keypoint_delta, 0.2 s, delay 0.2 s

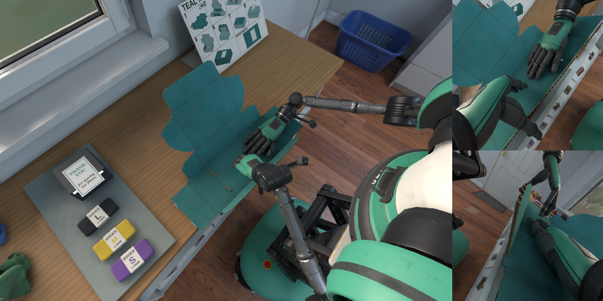R 171 815 427, -27 92 -27, -64 -38 -67, 30, tips 56 104 74, 27 144 97, 4 154 101, -18 146 96, -40 123 85. L 111 729 283, 5 100 -8, 44 -9 -89, 96, tips 12 13 123, 21 -102 125, 4 -107 125, -13 -107 122, -28 -105 102. Base. Camera 1545, 3 89 46, 100 -3 0

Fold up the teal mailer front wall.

R500510495501497499520512518t499501500i502491509m506482516r500499500l500499501 L468501541540467478521511445t504493502i500496499m500500500r500500500 B500500500
